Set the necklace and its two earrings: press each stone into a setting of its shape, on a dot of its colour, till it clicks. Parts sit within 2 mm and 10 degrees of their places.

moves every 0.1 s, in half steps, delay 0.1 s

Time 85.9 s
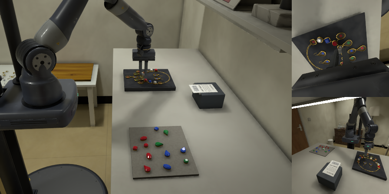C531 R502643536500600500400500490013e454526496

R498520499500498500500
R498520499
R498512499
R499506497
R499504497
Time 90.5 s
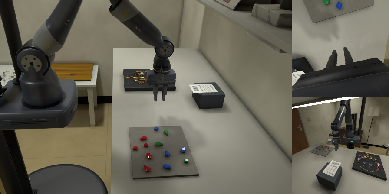C531 R520640465500600501401500485023e461519462

R529500378498498499500
R528500380
R530498380500498500500
R530498380500496500500
R531500378
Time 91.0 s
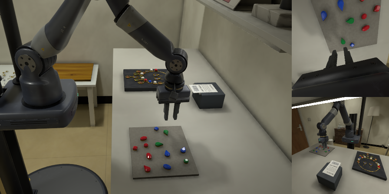C531 R529640432500600501402500483023e466524445

R530506380498498499500
R529514382
R525526398498498499500
R520534415
R514532441
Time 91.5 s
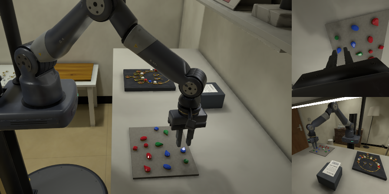C531 R537644401500600501402500481023e472535429

R507524466
R502510486
R500502496
hold
hold
R497498501
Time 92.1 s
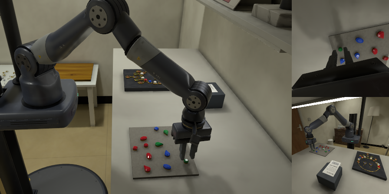C531 R539649394500600500402500481023e474542423

hold
R497498503
hold
R497498503
hold
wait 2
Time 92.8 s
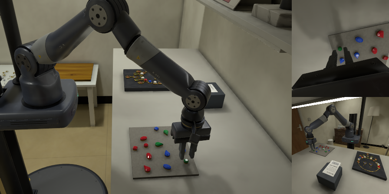C531 R538648394500600500402500481023e474542424

R499514502500498500500
R501526503
R500522500
R500510500500500500500
R497504501
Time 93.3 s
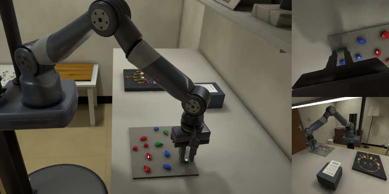C531 R538653395500600500402500480023e476544423

hold
hold
R498498499500500500476
hold
hold
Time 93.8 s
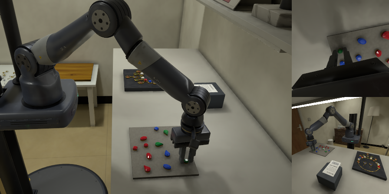C531 R538653395500600500402500480016e476545423

hold
hold
hold
R499480502
R499462502
R496454509
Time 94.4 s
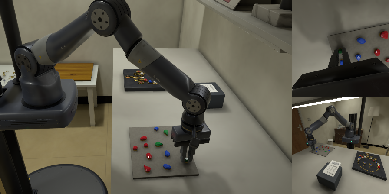C531 R539651395500600500402500480014e475544423

R492456518
R487462542500498500500
R481468566
R476478590500496500500
R470484609
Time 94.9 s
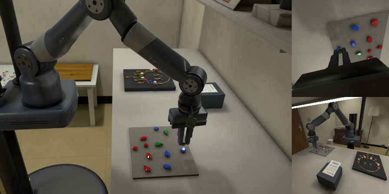C531 R536641406500600500402500479014e471535429

R469492617500496500500
R469498617
R469500613502496501500
R470498615
R469498617502496501500
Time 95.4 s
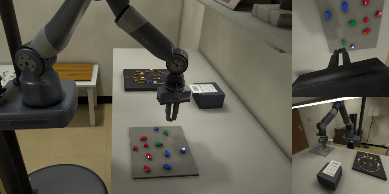C531 R527640437500600500403500475014e466524445

R469500613
R469498613500496500500
R471498613
R470498615502496501500
R468500614
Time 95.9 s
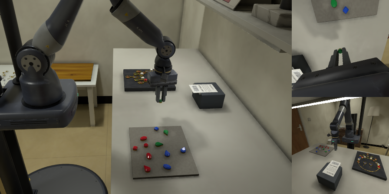C531 R519640469499600499404499472014e461520461

R468500614502496501500
R470498615
R470498615503496499500
R470498615
R469498611500496500500
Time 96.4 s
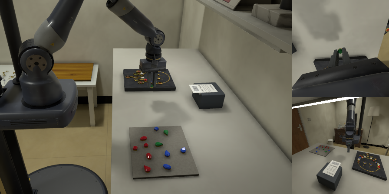C531 R511640501500600500405500469014e457519476

R469500613
R468502614502496501500
R469504611
R473510597502498501500
R479512578
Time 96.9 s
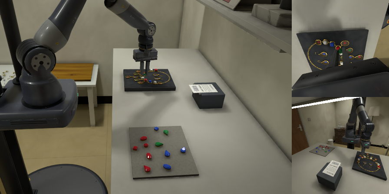C531 R503641532499600499406499466014e454524492

R484512554502498501500
R490508530
R495502511501498498500
R499500502
hold
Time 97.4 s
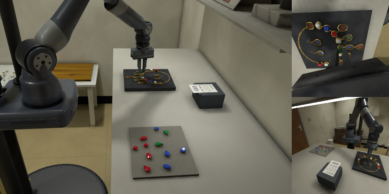C531 R500643543500600500407500464014e453528500

hold
hold
hold
R500498496
R500498494
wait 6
R498510499
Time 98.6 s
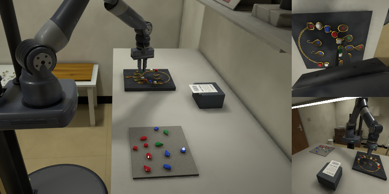C531 R500643542500600500407500464014e453528500

R498522499500502500500
R498520499
R498512499
R499506497
R499504497
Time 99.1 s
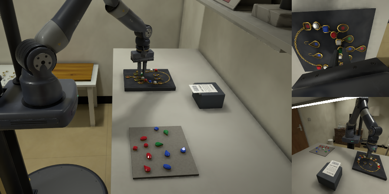C531 R500647542500600500406500465014e455530501

R499504497
R498504499
R499508497
R499512497
R499516497
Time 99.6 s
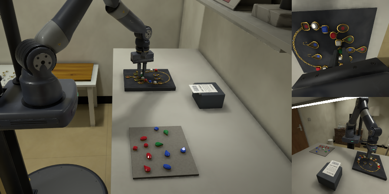C531 R500648542500600500406500465014e455530502

R499520497
R501512498
R501504498
R501498498
R499494497
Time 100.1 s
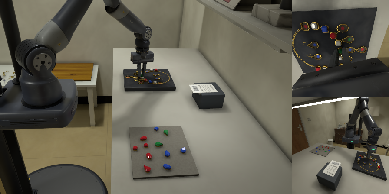C531 R500649542499600500406499465014e455531502

R501492498
hold
hold
R501494498
R501498498
hold
R501498498500500500500
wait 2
R501498498500500500513
hold
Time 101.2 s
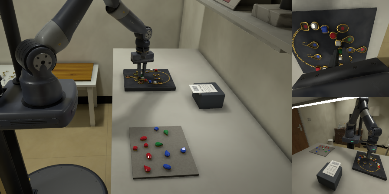C531 R500649542499600500406499465014e455531502

hold
hold
hold
hold
R496486498
R497474497
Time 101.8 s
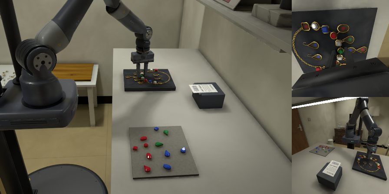C531 R500649542499600499406499465027e455531502

R500470489
R504472480
R509474458
R513478432500502500500
R519484406500504500500
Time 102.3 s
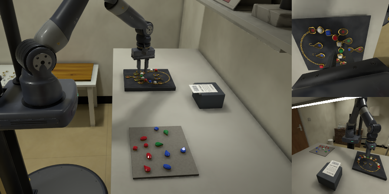C531 R501642538499600500406499465027e453526497

R523490393500504500500
R524496384500504500500
R525498383500504500500
R525498381498504499500
R524498384498504499500
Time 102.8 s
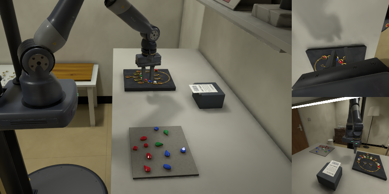C531 R507640509499600500405499469027e455520482

R524498384
R525500383500504500500
R525500381
R524500384498504499500
R525498383498504499500
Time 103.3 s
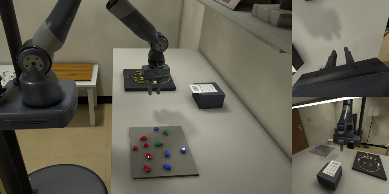C531 R515640477499600501404499472027e459518466

R525500383498504499500
R524506384498504499500
R523514386498504499500
R522526399500504500500
R518534421
